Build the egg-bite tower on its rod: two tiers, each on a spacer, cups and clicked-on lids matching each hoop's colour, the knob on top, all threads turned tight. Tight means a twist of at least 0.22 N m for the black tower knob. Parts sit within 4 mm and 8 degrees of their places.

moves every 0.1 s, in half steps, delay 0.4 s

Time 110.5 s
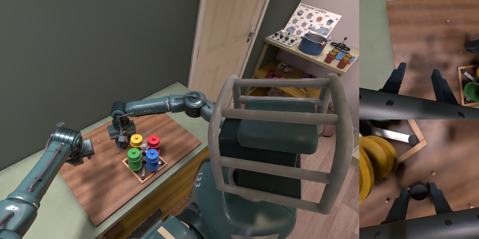C545 R453703405500600500410500457040e527634405 L423675362485594531590500544050e431615270

R500496500
R500478500500500500493
R500456500500498500500
R500432500500488500500
R500416500500476500500
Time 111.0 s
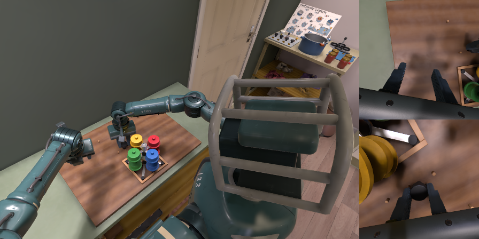C545 R453703405500600500410500457030e527634405 L423675362485594531590500544050e431615270

R500406500500468500500
R501402498500464500500
R504404498502462501500
R509410491502460501500
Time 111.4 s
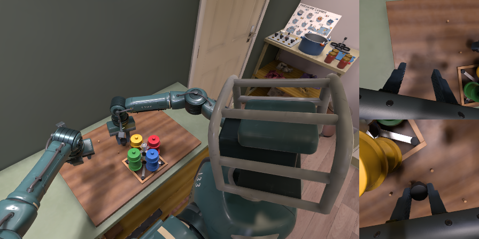C545 R453695405500600500412500453030e528629406 L423675362485594531590500544050e431615270

R521428481500460500500
R537448470500462500500
R555468458500462500500
R567484447500462500500
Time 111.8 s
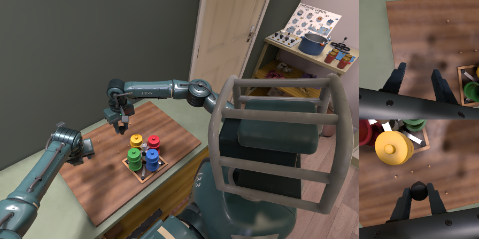C545 R454672404499600500429500430030e530617406 L423675362485594531590500544050e431615270

R572496441500462500500e546480533
R568504443500466497500e539486525
R550508457500474497500
R530510475498484499500
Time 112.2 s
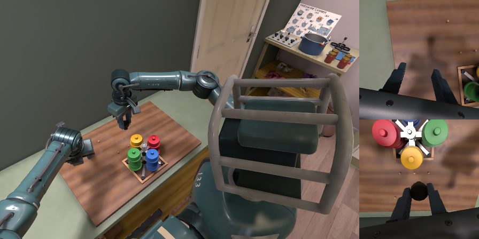C545 R463662396499600500453500412030e538612413 L423675362485594531590500543050e431615270

R514508488
hold
hold
hold
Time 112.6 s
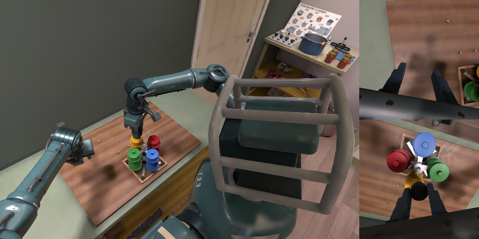C545 R475662386500600501474500404030e544610417 L423675362485594531590500543050e431615270

R512506497500498500500
R523510492
R518512496
R506512499
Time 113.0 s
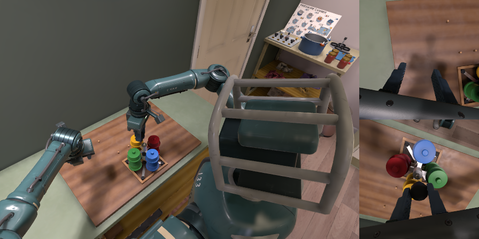C545 R476663385500600500475500403030e544610417 L423675362485594531590500544050e431615270

R500512500
R498512499
R500514500
R500514500500504500500
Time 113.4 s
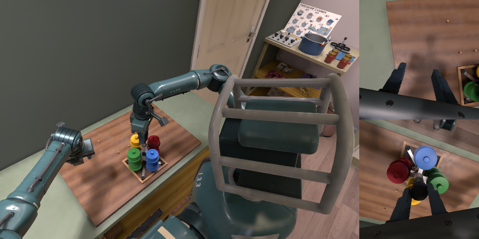C545 R480665384500600500476500403030e546611419 L423675362485594531590500543050e431615270

R500508500500522500500
R500502500500546500500
R498502499500572500500
R498502499498594499500
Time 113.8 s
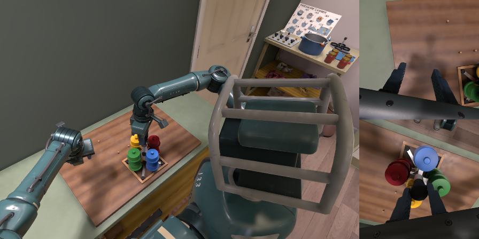C545 R479668384500600500475500403030e546612419 L423675362485594531590500544050e431615270

R498502499498604499500e502480494
R498502499498606499500
R498502499498606499500
R498502499498604499500
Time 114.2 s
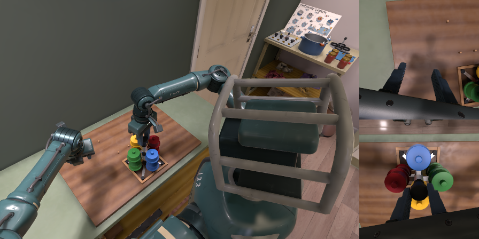C545 R479668384500600500431500427030e546611419 L423675362485594531590500543050e431615270

R498502499498604499500
R498502499497606498500e500480493
R497502500496606499500
R497502500496606499500
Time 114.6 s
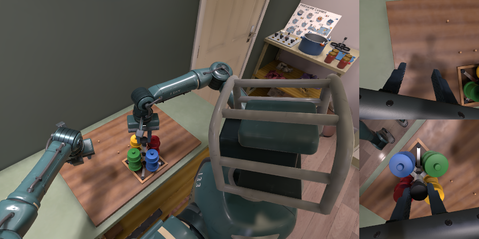C545 R479668384500600501401500487030e546608418 L423675362485594531590500543050e431615270

R498502499498606499500
R498502499498606499500
R498502499497604500500e501478488
R497502500496606499500
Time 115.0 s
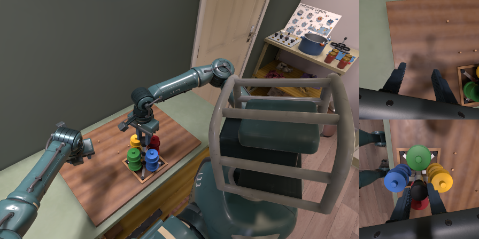C545 R479668384500600501427499568030e547603416 L423675362485594531590500544050e431615270

R497502500496606499500
R497502500497606500500
R498504499497606500500
R498504499496606502500e503474485
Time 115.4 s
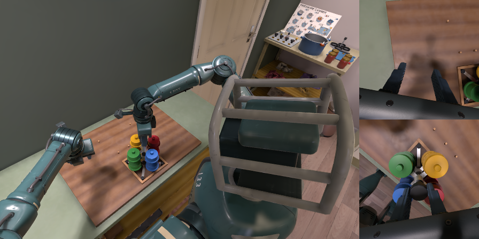C545 R479668384501600501497499600030e546598413 L423675362485594531590500544050e431615270

R499504502496606502500
R497502500496606502500
R497502500496604502500
R497502500496604502500
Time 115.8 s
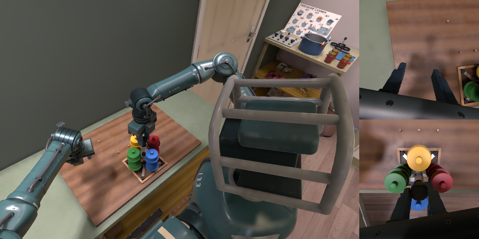C545 R479668384501600502561498579030e546594411 L423675362485594531590500544050e431615270

R497502500499606502500
R499502502499606502500
R499502502499606502500
R499502502500606500500
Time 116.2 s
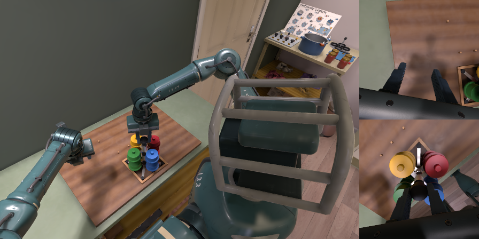C545 R480668384501600501599499514030e546589406 L423675362485594531590500544050e431615270

R499502502500606500500
R500502500500602500500e494470457
R500504500501582498500e489464436
R500504500501560498500
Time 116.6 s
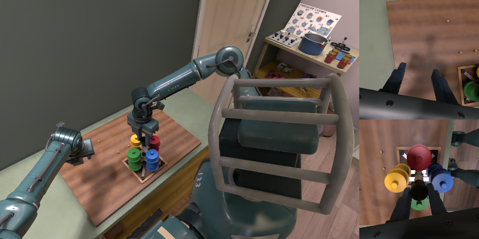C545 R479668384501600500579499439030e546583401 L423675362485594531590500544050e431615270

R502504501501532498500
hold
hold
hold
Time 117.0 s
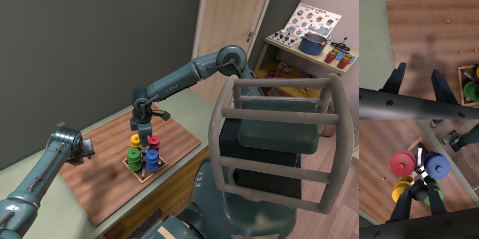C545 R479668384500600500524500403030e544577391 L423675362485594531590500544050e431615270

R502502501500476500512e499502504
R502502501500450500500
R500502500500420500500
R500500500500398500500
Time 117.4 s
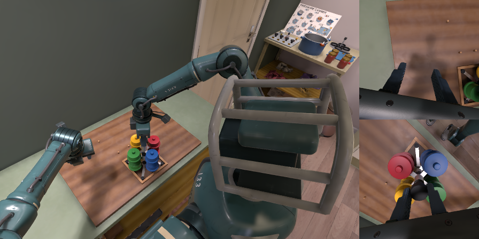C545 R479668384500600500515500401030e543574385 L423675362485594531590500544050e431615270

R500500500500390500500e509530556
R500500500500388503500e510536561
R499500502500388503500
R499498502500388503500
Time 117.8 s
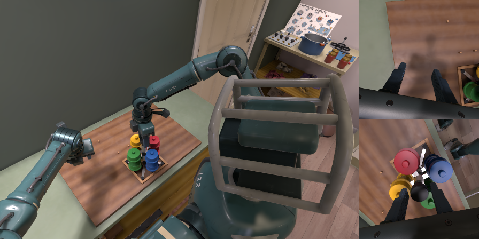C545 R479668384500600500564500423042e544576391 L423675362485594531590500543050e431615270

R499500502502390501500
R500500500500390500500
R500500500500388500500
R500500500500388503500
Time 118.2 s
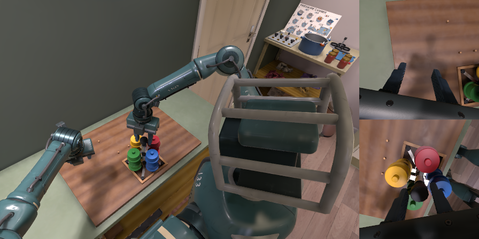C545 R479668385500600500600500496042e546584402 L423675362485594531590500544050e431615270

R498500499500388503500
R498500499500388500500e500524517
R500500500500390500500
R500500500500390503500
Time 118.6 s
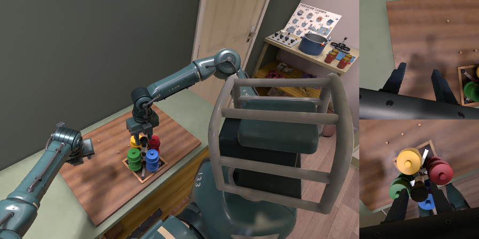C545 R479668385500600500578500563042e546589407 L423675362485594531590500544050e431615270

R500500500500388503500
R498500499502388501500
R498500499500388500500e499518509
R500500500500388500500
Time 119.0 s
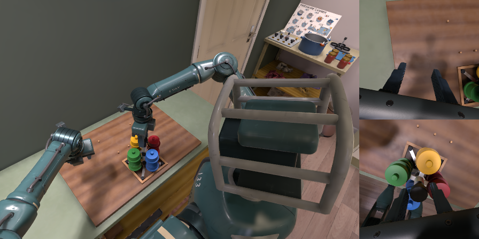C545 R479668385500600500496500600042e547596412 L423675362485594531590500544050e431615270

R501500498502390501500
R501500498500388503500
R501500498499388502500
R500500500502388501500e498518506
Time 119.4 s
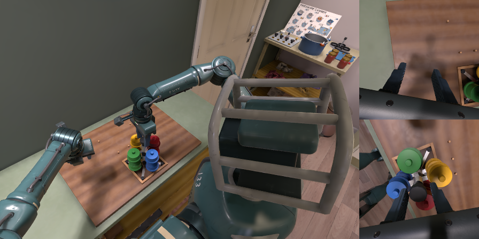C545 R479668384500600500423500564042e546601415 L423675362485594531590500544050e431615270

R500500500502388501500
R501500498502388501500
R500500500502390501500
R502500501502388501500e499512504
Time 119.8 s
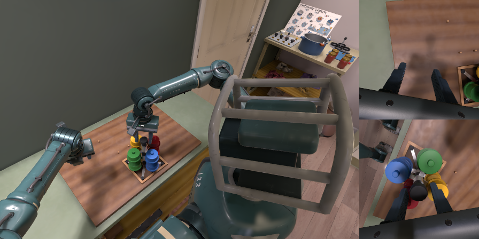C545 R479668384500600500400500497042e546605417 L423675362485594531590500544050e431615270

R500500500502388501500
R500500500500392500500
R500500500500412500500
R500500500502436501500
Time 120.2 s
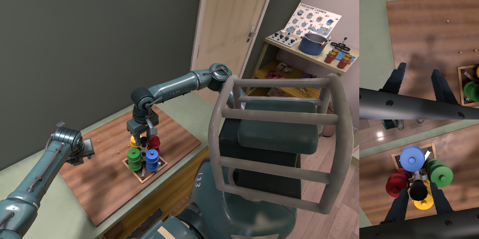C545 R479668384500600500435500424042e546609418 L423675362485594531590500543050e431615270

R501500498502466501500
R500500500500488500500
hold
R500500500500500500482
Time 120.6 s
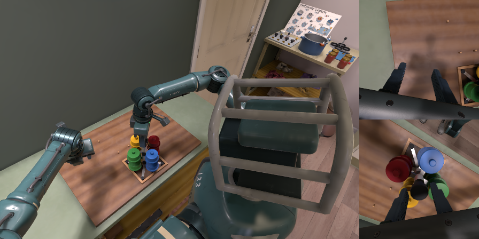C545 R479668384500600500500500400042e546612419 L423675362485594531590500544050e431615270

hold
R500500500
hold
hold
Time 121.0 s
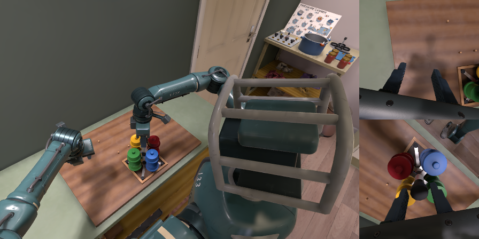C545 R479668384500600500510500401042e546613419 L423675362485594531590500544050e431615270

hold
hold
hold
R500500500500500500493
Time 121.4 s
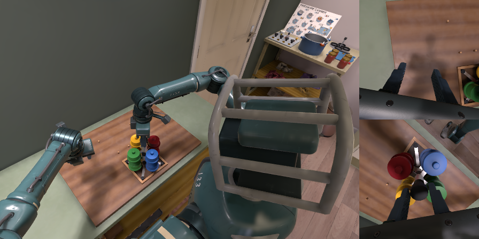C545 R479668384500600500510500401032e546613419 L423675362485594531590500544050e431615270

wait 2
R500500500500524500500
R500502500498550499500e504486498
R500502500498578499500
R500502500498600499500
R501504498497610498500
R501504498497612498500
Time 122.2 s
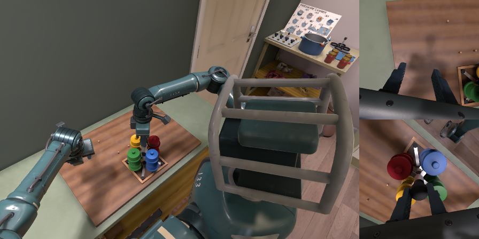C545 R479668384500600500504500400030e546613419 L423675362485594531590500544050e431615270

R501504498497612498500
R500504497497610498500e502482494
R500504497496612499500
R500504497496612499500
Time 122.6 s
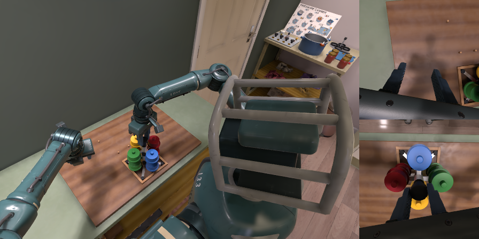C545 R479668384499600501440500420030e546609418 L423675362485594531590500544050e431615270

R500504497496612499500
R500504497496612499500e500478490
R498504496497612498500
R497504498497612498500
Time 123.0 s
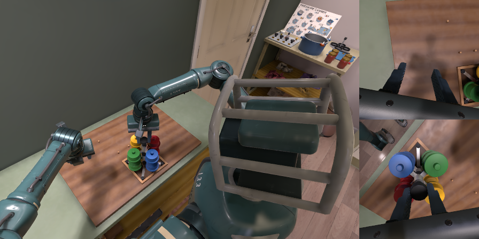C545 R479668384500600501400500491030e546605417 L423675362485594531590500543050e431615270

R497504498497612498500
R497504498496612499500
R497504498496612499500e500476486
R497504498496610499500
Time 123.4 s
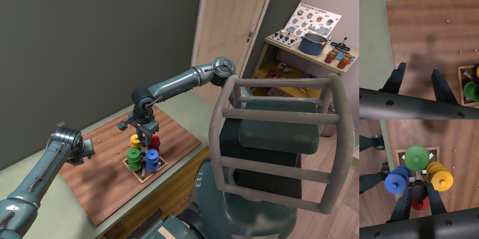C545 R480668384500600501433499575030e547600414 L423675362485594531590500544050e431615270

R497504498496612499500
R497504498496612499500
R498504499496612499500
R498504499496612502500e500474480
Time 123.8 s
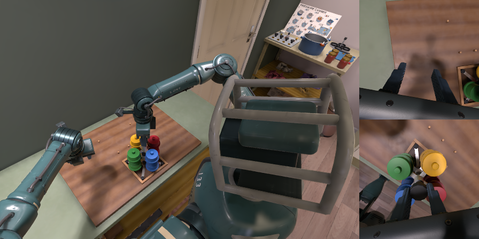C545 R480668384500600501500499600030e547596412 L423675362485594531590500544050e431615270

R497504500496612502500
R497504500497612500500
R497504500497612500500
R499504502499612502500
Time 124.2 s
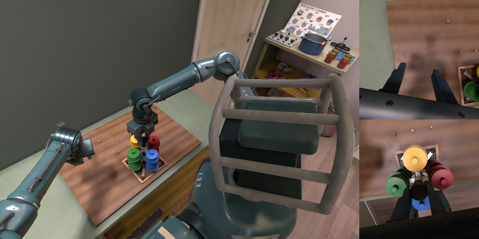C545 R480668384501600501580498560030e546589406 L423675362485594531590500544050e431615270

R499504502499612502500e497470463
R500504500500612500500
R500504500500612500500
R500504500500608500500
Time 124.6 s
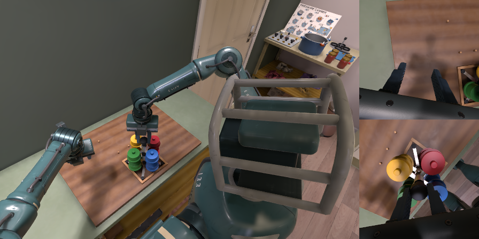C545 R479668384501600500598499481030e546583401 L423675362485594531590500544050e431615270

R500504500500588497500
R500506500500564497500e486478443
R500504500500536497500
hold
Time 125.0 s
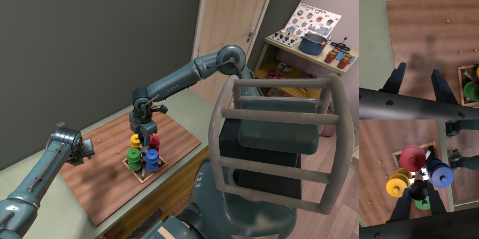C545 R479668384500600500553500415030e545577392 L423675362485594531590500544050e431615270

hold
R500504500500476500512
R502504501500448500500
R500502500498420499500
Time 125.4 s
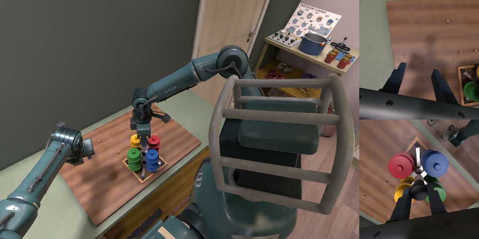C545 R479668384499600500516500401030e543574385 L423675362485594531590500543050e431615270

R501500498500400500500
R500500500499390502500
R500500500499388502500e510534559
R499500502499388502500
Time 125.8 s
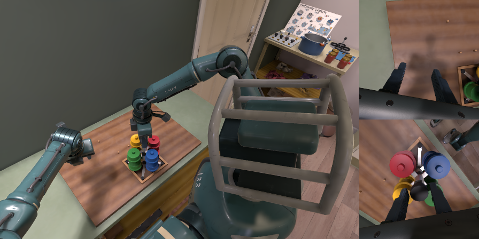C545 R479668384500600501532501405042e544575387 L423675362485594531590500544050e431615270

R499500502500390503500
R499500502500390503500
R500500500502388501500
R500500500502388501500
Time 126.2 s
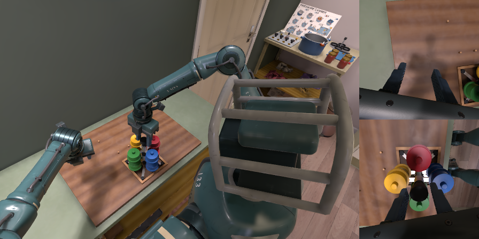C545 R479668384500600500590500456042e545580397 L423675362485594531590500544050e431615270

R500500500500388500500
R498500499499388502500
R497500500500390503500e502524518
R500500500500390503500
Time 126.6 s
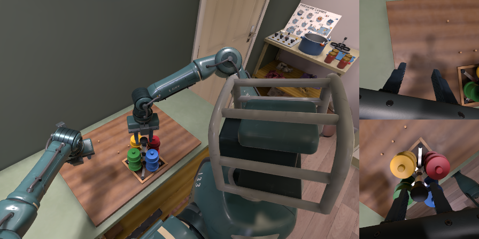C545 R479669385500600500589500546042e546589407 L423675362485594531590500544050e431615270

R500500500502388501500
R498500499502388501500
R498500499500388500500e499522512
R500500500500388500500
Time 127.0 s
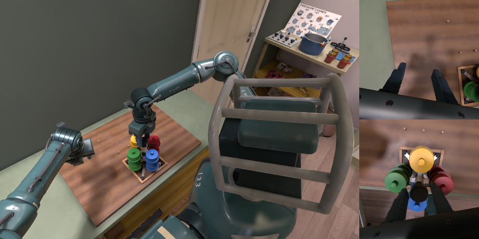C545 R479669385500600500537500593042e547593411 L423675362485594531590500544050e431615270

R500500500500388503500
R501500498500388503500
R501500498502390501500e499520509
R501500498502390501500
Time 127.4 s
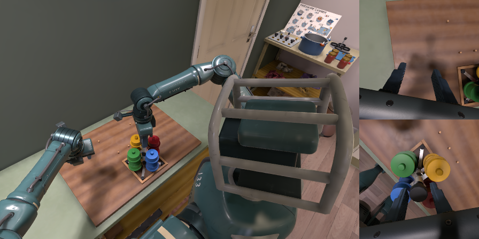C545 R479669384500600500447500585042e546600414 L423675362485594531590500544050e431615270

R501500498500388500500
R500500500500388500500e498518506
R500500500502388501500
R500500500502388501500
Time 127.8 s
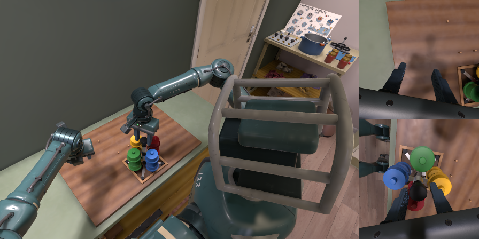C545 R479669384500600500404500528042e546604416 L423675362485594531590500543050e431615270

R502500501502388501500e499514504
R500500500502388501500
R501500498502392501500
R500500500500412500500
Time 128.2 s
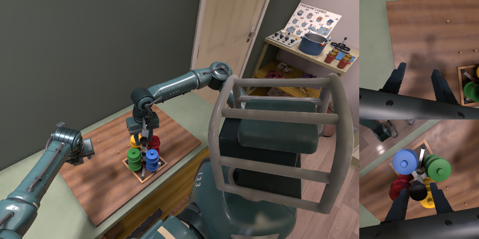C545 R479669384500600500421500439042e546609418 L423675362485594531590500544050e431615270

R499500502500436500500
R500500500500466500500
R500500500500488500500
hold
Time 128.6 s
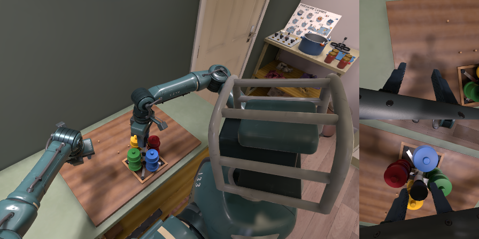C545 R479669384500600500488500401042e546613419 L423675362485594531590500544050e431615270

R500500500500500500482
hold
hold
hold
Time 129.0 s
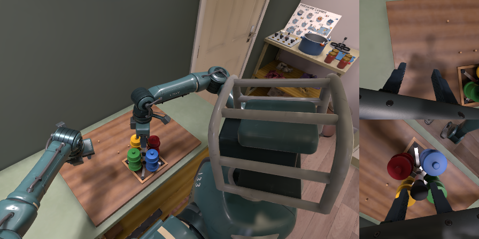C545 R479669384500600500510500401042e546613419 L423675362485594531590500544050e431615270

hold
hold
R500500500500524500493e501490498
R500502500500550500500
